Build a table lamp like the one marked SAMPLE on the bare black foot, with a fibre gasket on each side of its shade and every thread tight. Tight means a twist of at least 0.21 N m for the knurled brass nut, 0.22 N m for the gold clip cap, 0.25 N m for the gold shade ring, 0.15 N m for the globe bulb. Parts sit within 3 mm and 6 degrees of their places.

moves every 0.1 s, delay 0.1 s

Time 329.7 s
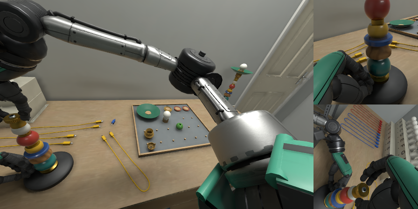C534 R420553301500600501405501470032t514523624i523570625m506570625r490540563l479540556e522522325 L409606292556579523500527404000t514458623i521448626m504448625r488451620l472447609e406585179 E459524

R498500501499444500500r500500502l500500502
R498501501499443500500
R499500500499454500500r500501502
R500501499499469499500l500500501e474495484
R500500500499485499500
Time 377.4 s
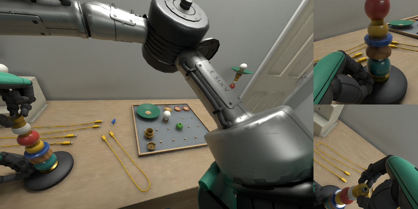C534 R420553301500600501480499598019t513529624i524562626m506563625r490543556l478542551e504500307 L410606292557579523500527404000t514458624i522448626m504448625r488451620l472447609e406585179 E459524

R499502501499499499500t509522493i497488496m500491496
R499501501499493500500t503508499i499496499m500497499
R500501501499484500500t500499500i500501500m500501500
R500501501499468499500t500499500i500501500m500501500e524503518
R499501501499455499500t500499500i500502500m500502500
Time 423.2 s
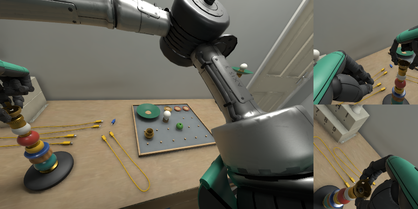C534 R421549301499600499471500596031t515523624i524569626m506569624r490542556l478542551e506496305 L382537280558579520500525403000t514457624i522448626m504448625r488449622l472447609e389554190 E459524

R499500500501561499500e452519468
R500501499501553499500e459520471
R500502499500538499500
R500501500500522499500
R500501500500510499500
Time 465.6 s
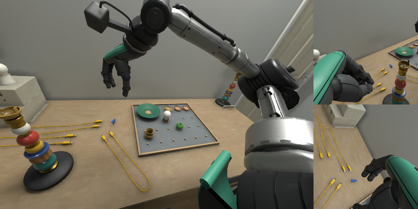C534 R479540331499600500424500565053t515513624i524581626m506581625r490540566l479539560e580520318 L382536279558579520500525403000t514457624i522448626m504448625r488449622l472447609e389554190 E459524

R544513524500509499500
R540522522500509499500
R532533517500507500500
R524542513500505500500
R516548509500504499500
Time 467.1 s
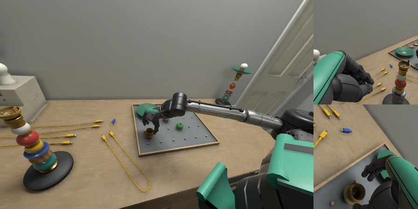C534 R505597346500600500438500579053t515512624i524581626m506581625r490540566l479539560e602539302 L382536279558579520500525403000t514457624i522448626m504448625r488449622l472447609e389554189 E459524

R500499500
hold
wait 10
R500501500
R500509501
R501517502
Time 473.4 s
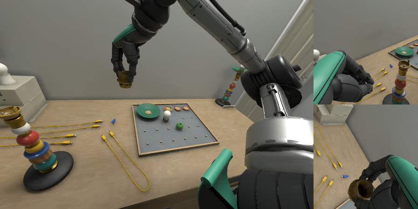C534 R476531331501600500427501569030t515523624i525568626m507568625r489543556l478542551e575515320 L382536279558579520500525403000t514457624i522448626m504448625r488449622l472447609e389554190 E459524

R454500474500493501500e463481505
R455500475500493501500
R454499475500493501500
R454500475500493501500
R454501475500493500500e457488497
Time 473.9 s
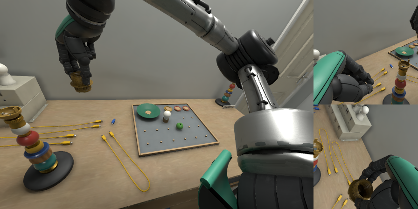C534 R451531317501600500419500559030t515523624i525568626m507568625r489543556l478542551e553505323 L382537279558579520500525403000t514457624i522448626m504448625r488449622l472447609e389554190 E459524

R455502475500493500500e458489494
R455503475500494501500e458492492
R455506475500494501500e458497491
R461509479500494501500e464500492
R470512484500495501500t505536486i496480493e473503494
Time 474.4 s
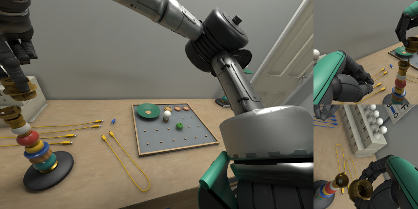C534 R427532304501600500413501549030t515523624i525568626m507568625r489543556l478542551e530500319 L382536279558579520500525403000t514457624i522448626m504448625r488449622l472447609e389554190 E459524

R483509491e484502496
R494505497500499501500e495502499
hold
R501499500
hold
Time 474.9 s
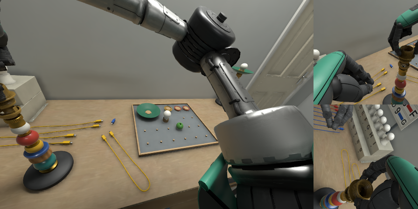C534 R420536301500600500411500546030t516523624i524568626m507568625r489543556l478542551e522501317 L382536279558579520500525403000t514457624i522448626m504448625r488449622l472447609e389554189 E459524

hold
hold
hold
hold
hold
hold
hold
hold
Rt503535487m499484494
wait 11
Rt502535487
hold
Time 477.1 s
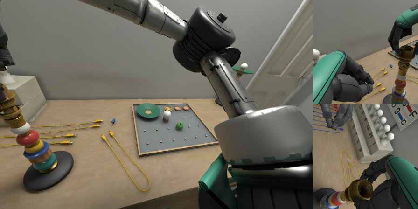C534 R420536301500600500411500546030t516523624i524568626m506568625r489543556l478542551e522501317 L382536279558579520500525403000t514457624i522448626m504448625r488449622l472447609e389554190 E459524

hold
hold
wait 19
R500499500500489500500 Li500502499
R500499500499476500500
R500499500499466500500 Lt501497498
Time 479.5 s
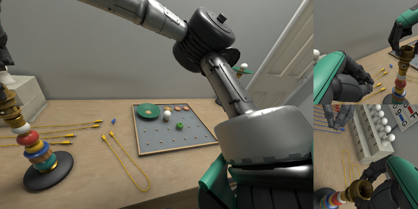C534 R420536300500600500406500535030t515523624i524568626m506568625r489543556l478542551e523504319 L382536279558579520500525403000t514457624i522448626m504448625r488449622l472447609e389554190 E459524

R501499500499461500500e503520510
R501499500500458500500
R500498500500458501500
R500499500499458501500 Li499503499
R500499500499459500500
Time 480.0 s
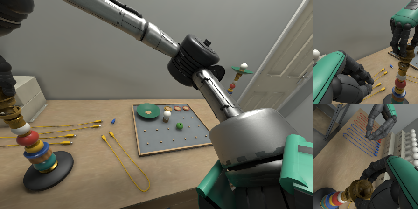C534 R420536301500600500406500465030t515523624i524568626m506568625r489543556l478542551e519515322 L382536279558579520500525403000t514457623i522448626m504448625r488449622l472447609e389554190 E459524

R500499500500465500500e476507492
R500499500500474500500 Li500503499
R501499500500486501500
R501500499500495500500
hold
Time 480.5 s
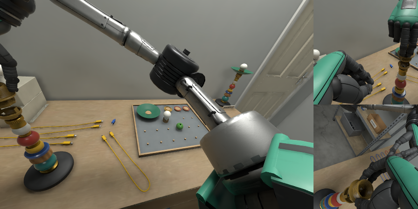C534 R420536301499600500433499426030t515523624i524568626m506568625r489543556l478542551e511518320 L382537280558579520500525403000t514458623i522448626m504448625r488449622l472447609e389554190 E459524

hold
hold
hold
R500502501500497500500
R500505501500495500500
R500504501500496500500
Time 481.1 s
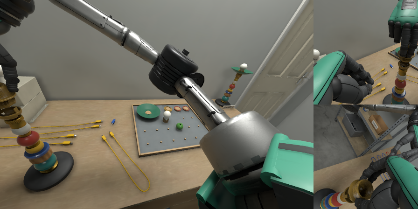C534 R420537301500600500435500424030t515523624i524568626m506568625r489543556l478542551e510519319 L382537280558579520500525403000t514458623i522448626m504448625r488449622l472447609e389554190 E459524

hold
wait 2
R500500499
hold
R500501500 Lt501497500
R500501500500502500500
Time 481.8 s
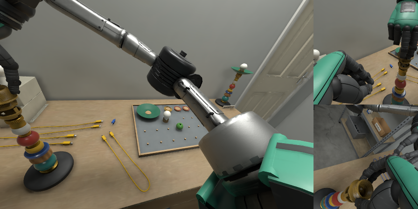C534 R420538301500600500437500422030t515523624i524568626m506568625r489543556l478542551e510519319 L382537280558579520500525403000t514458623i522448626m504448625r488449622l472447609e389554190 E459524

R500502500500504500500 Li499503499
R501502500500506500500 Lt501496499
R501501500500507500500
R500501500500508500500
R500501499500509500500
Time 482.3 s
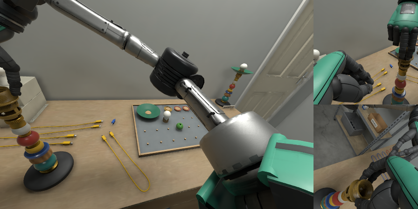C534 R420538301500600500431500428030t515523624i524568626m506568625r489543556l478542551e512520320 L382537279558579520500525403000t514457624i521448626m504448625r488449622l472447609e389554190 E459524

R500501500500509500500 Lt501497499
R500501500500508500500i498481494m499483493
R500501500500508500500
R500501500500508500500
R500501500500508500500
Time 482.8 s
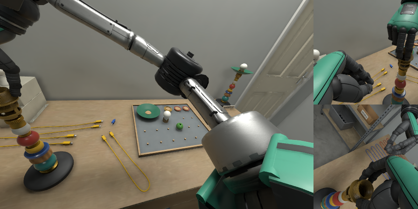C534 R420539301500600500420500440030t512523624i525567626m506568625r489543556l478542551e515519322 L382537280558579520500525403000t514457624i521448626m504448625r488449622l472447609e389554190 E459524

R500501500501507500500
R500501500500505500500
R500501500500504500500t508535487
R500501500500503500500
R500501500500503500500
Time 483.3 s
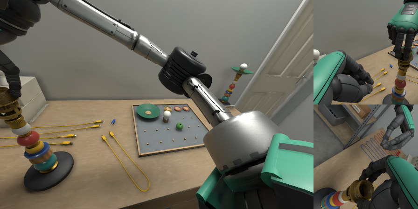C534 R420539301500600500414500449030t511523624i525567626m506569625r489543556l478542551e517519323 L382537280558579520500525403000t514457624i521448626m504448625r488449622l472447609e389554190 E459524

R500500500500500500500t510535487
hold
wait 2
Li500503499
hold
R500500500500492500500
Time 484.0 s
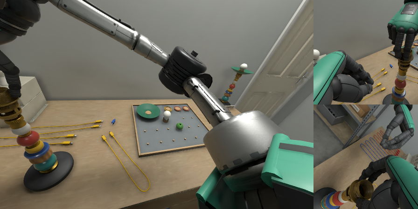C534 R420539301500600500414500449030t512523624i525567626m506568625r489543556l478542551e517519322 L382537279558579520500525403000t514457624i521448626m504448625r488449622l472447609e389554190 E459524

R500499500500479500500t510535487i496481493
R501501500500478500500
R501504499
R501506499500497500500
R501507500t502536487i498479493m500485494
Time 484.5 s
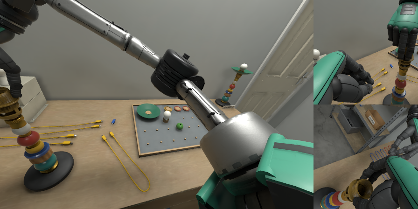C534 R420539301500600500429500430030t519523624i524568626m506567625r489543556l478542551e512521321 L382537279558579520500525403000t514457624i522448626m504448625r488449622l472447609e390554190 E459524

R500509500
R500512501t501535487m500486495
R500513501
R501514501t500536487i497481494m500485494
R500516501
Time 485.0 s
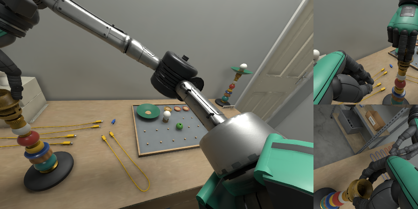C534 R420540301499600501429500429030t519522624i525568625m506567624r489543556l478542551e512522321 L382537280558579521500525403000t514457624i522448626m504448625r488449622l472447609e389554190 E459524

R500518502
R500520502
R500522502
R499524502
R499527502e503508503
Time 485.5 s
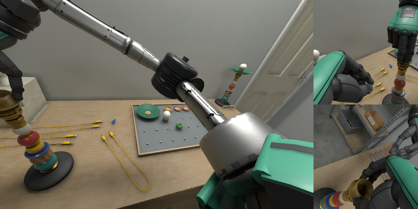C533 R420541301498600501429499429030t518523624i525568625m506567624r489543556l478542551e512523322 L382537280558579521500525403000t514457624i522448626m504448625r488449622l472447609e389555190 E459524

R498500502500500500500e500499500 L498502502
R499499502500500499500
hold
hold
hold
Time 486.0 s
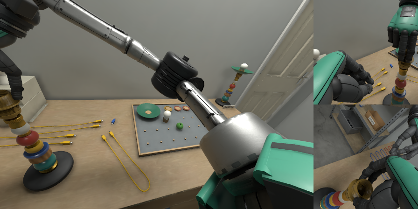C534 R420541301499600500429499429030t518522624i525568625m506567624r489543556l478542551e513522321 L382537279558579520500525403000t514457624i522448626m504448625r488449622l472447609e389554189 E459524

R500500500
R500500500500500499500
R501498500500500498500
R501495500500500498500
hold
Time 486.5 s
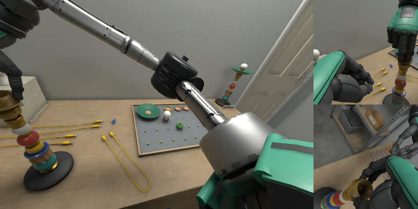C534 R420541301501600500429501430030t518523624i525568626m506567625r489543556l478542551e512522321 L382537279558579520500525403000t514457624i522448626m504448625r488449622l472447609e389554189 E459524

L501499500
R502495500
hold
R501496500t500529491i497484495m499486495
R501497500t500511498i499494499m500495499
R501499500t500499500i500501500m500501500
Rt500499500
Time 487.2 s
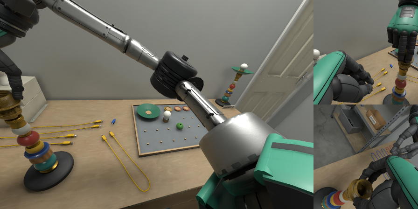C534 R420541301501600500429501430031t518522625i524569626m506568625r489543556l478542551e512522321 L382537279558579520500525403000t514457624i522448626m504448625r488449622l472447609e390554189 E459524

R501500500500499499500t500499500i500502500m500502500
R501500500t500498500i500502500
Rt500495499i500504499m500504499r500499501l500500501
Rt499492499i499509499m500511499r500498503l501498503
Rt498492500i499509500m500512500r500499503l501497504
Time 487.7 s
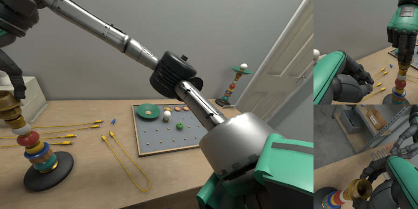C534 R420540301501600500430501429040t518518624i525574625m506572625r490542557l478542551e511522321 L382537280558579520500525403000t514457624i522448626m504448625r488449622l472447609e389554190 E459524

Rt498495500i499506500m500507500r500499506l500499503
Rt498498500l500500502
Rt499500500l500500502
Rr500500502
R501493500t500496500i500504500m500504500r500500502l501500502
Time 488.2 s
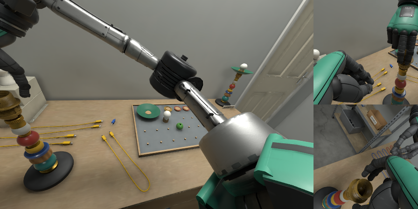C534 R420540301501600500430501429055t515512624i524581625m506582625r490541563l478540556e511522321 L382537280558579520500525403000t514457624i522448626m504448625r488449622l472447609e389554190 E459524

R502479501500501500500r500500502
R510474508500504500500l501500502
R524483519500509500500r500499501
R535494530500513500500i500501500e541499516
R540502535500514500500l500499501
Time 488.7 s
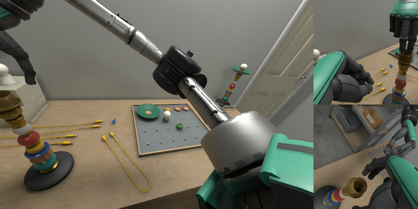C534 R425532305501600500425501434062t515508624i524585625m506585625r490541565l479540558e516519322 L382537280558579521500525403000t514457624i522448626m504448625r488449622l472447609e390554190 E459524

R541505534501514500500
R541507534500515500500
R540506534500515500500
R540506534500514500500e545506503
R540506534501514500500e542504500
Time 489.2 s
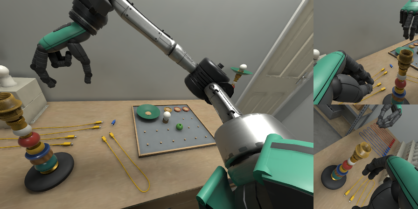C533 R449536326500600500409500459063t515508624i524586625m506585625r490540566l478539559e545524329 L382538280558579520500525403000t514457624i522448626m504448625r488449622l472447609e389555190 E459524

R540506534500514499500e541506497
R540505533500514499500
R540506533500515500500 Lt501496499i499504499
R540506534500515500500
R540506534500514500500
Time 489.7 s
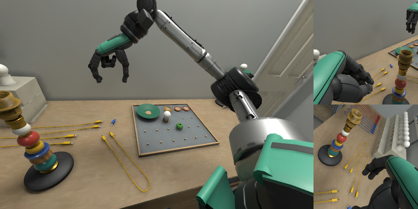C534 R468539342500600500402500482063t515508624i524586625m506585625r490540566l478539559e562527327 L382537280558579520500525403000t514457624i522448626m504448625r488449622l472447609e389554190 E459524

R539506534501514500500 Lt501497499
R539506534501514500500 Li500503499
R540506534500515499500
R540506534500515499500
R540506534500514500500
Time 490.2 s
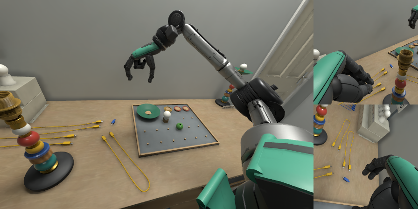C534 R492543362501600500401501512063t515508624i524586625m506585625r490540566l478539559e580531321 L382537280558579520500525403000t514458624i521448626m504448625r488449622l472447609e389554190 E459524

R540506533500514500500
R540506534501515500500
R539506534501515500500
R539506534500514500500
R540506534500514500500
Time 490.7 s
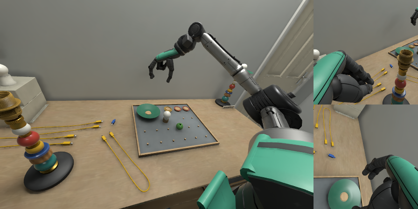C534 R512546378500600501407500536063t515508624i524586625m506585625r490540566l478539559e586532317 L382537280558579520500525403000t514457624i521448626m504448625r488449622l472447609e389554190 E459524

R540506534501515500500
R539506534501515500500
R539509533501514500500e502499499
R537515532501513500500e502499500
R535522530501513500500e503501499
